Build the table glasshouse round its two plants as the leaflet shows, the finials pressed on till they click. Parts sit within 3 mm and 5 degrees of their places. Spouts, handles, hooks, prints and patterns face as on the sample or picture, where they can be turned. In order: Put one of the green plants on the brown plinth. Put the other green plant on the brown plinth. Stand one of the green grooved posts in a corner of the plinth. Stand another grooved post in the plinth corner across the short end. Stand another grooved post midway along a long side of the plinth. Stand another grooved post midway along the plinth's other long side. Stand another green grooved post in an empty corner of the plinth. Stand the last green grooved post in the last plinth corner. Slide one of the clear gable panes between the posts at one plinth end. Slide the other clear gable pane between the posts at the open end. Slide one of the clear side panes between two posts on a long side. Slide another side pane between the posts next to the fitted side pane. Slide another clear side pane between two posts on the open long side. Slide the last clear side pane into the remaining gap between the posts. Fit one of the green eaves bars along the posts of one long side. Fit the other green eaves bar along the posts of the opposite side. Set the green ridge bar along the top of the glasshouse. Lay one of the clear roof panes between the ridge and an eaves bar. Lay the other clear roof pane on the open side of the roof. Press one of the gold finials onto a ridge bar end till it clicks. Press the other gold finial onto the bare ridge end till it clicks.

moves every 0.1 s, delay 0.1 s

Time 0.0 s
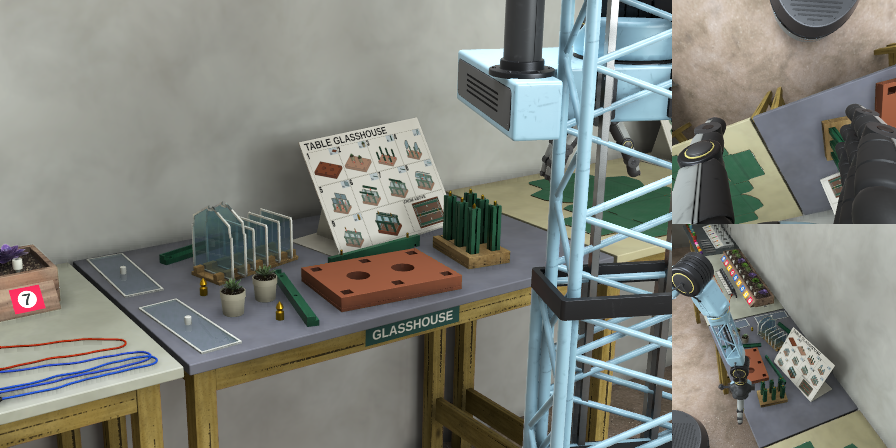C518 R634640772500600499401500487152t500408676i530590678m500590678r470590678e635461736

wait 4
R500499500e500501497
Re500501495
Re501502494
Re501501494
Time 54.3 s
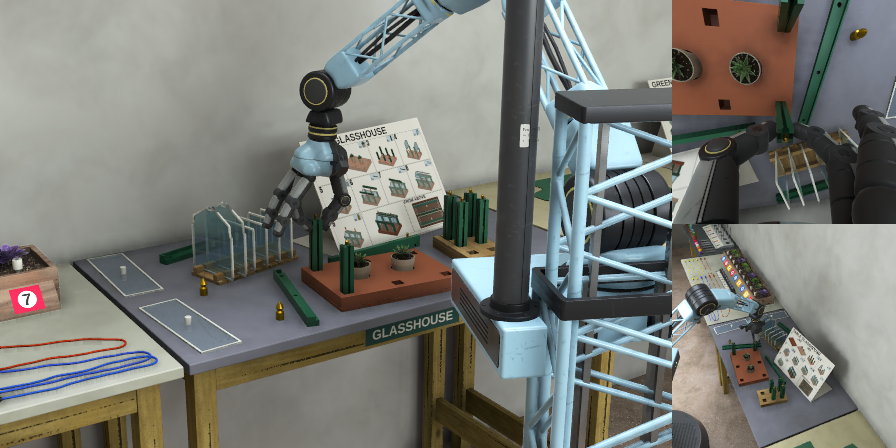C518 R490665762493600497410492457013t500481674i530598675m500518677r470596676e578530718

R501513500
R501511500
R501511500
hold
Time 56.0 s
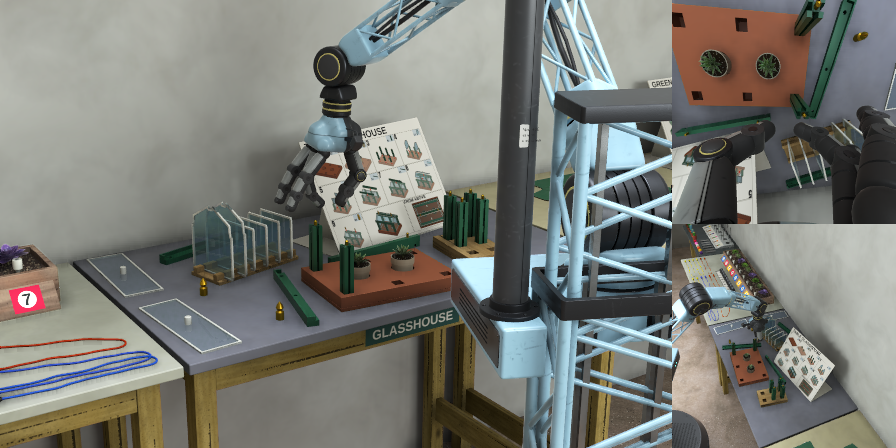C518 R500652769493600497410493457025t500476674i530606671m500524677r470605671e585525714

R546499531500501499500i500514490r500515489
R547501531i500511492m500501500r500511491
R548501531501501499500t500499500r500507494
R547502531i500502498r500504497
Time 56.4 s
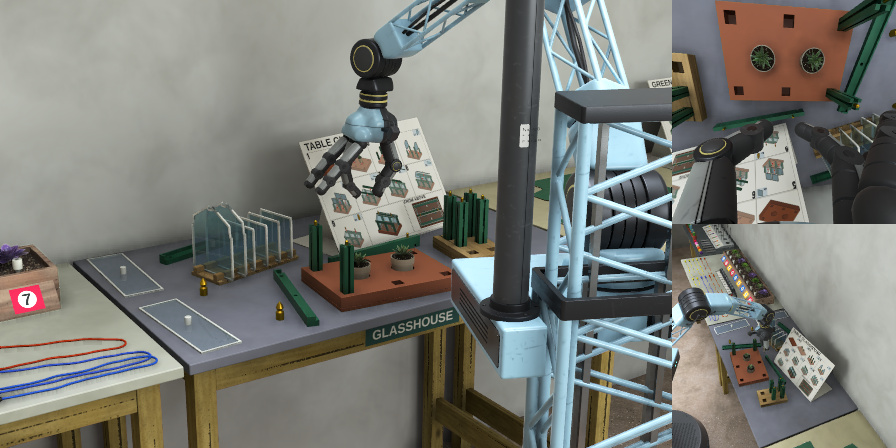C518 R519652782494600497409493458029t500473676i530623658m500525678r470622659e595524716

R547502532i500502498
R547501532500501499500i500503497
R547501531500501498500
R546501530
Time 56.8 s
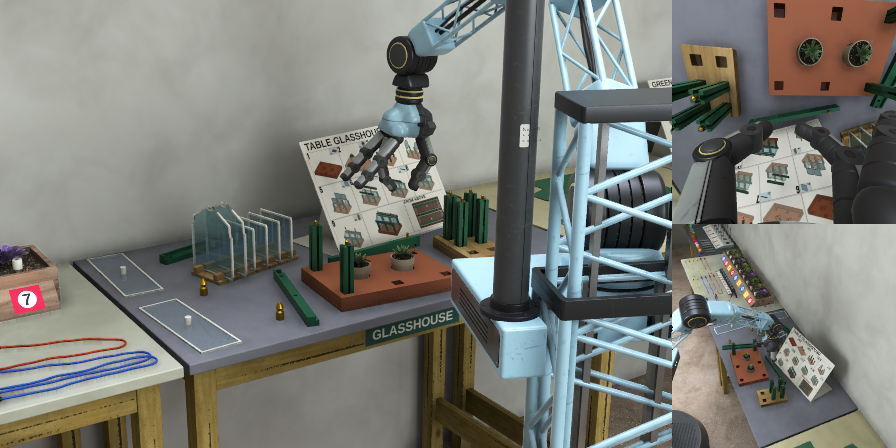C518 R539652796495600497409494459030t500473676i530622659m500526678r470625657e604526719

R545502531501501499500
R544503529
R537504524501501499500
R528506519
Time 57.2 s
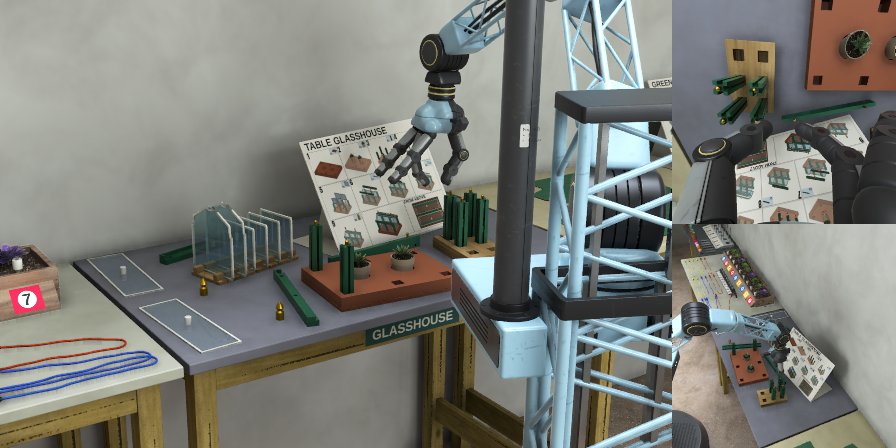C518 R558653809496600498408495460030t500473676i530622659m500526678r470625657e613529722

R517506512
R510506507
hold
R501502501
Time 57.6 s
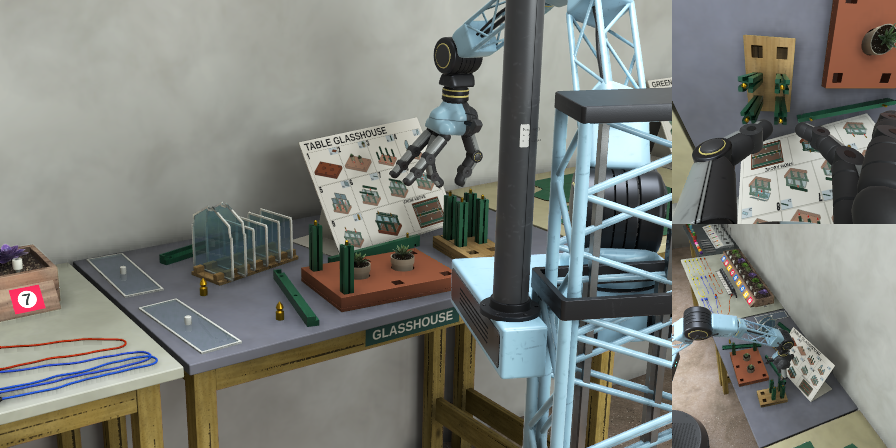C518 R565656814496600498408496460030t500473676i530622659m500526678r470625657e616532725

hold
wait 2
R500503500
R500507500
R500512500
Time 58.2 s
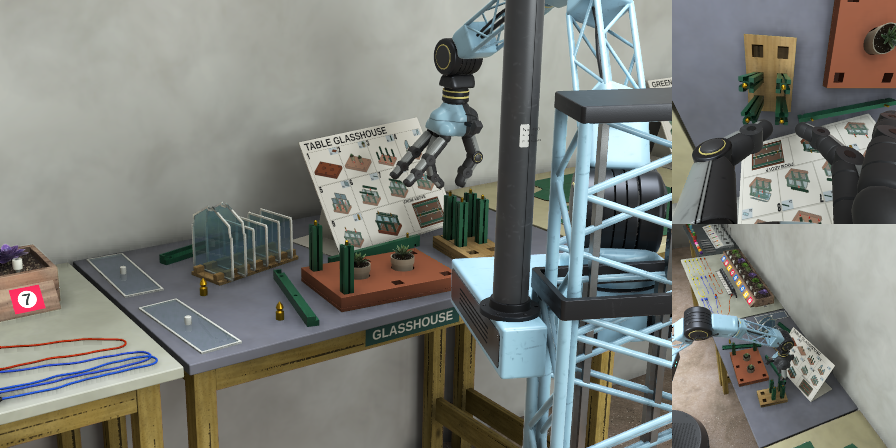C518 R565656814497600498408496460030t500473676i530622659m500526678r470625657e616533726

R501515500
R501516500e502507507
R500515500e502507507
R500511500e501505505
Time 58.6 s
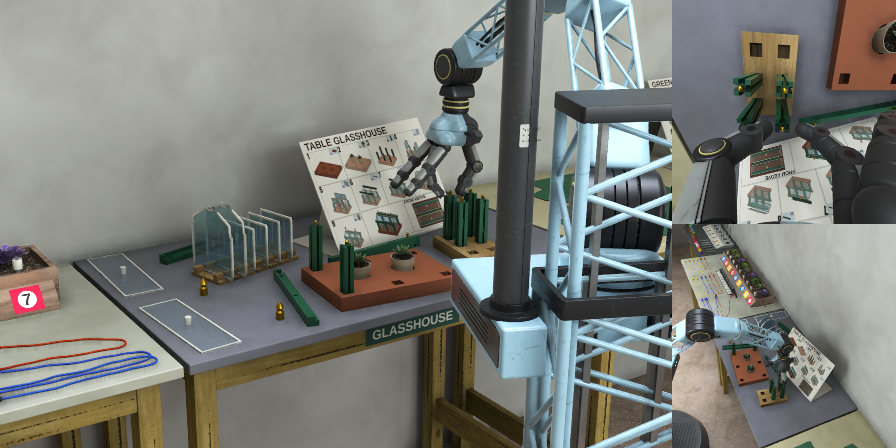C518 R565662814497600498408496461030t500473676i530622659m500526678r470625657e616535728

R500507500e500503503
R500503500e500501502
Re500500501
hold
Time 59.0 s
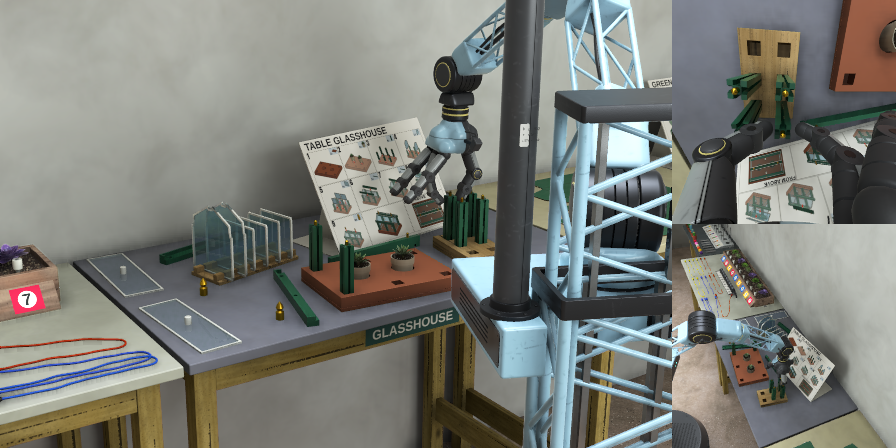C518 R565666814497600498408496461030t500473676i530622659m500526678r470625657e616537730

hold
Rt500503500i500503497m500497500
Rt500506500m500493500
Rt500510500m500490500
Rt500504499i500502498m500494498r500499501
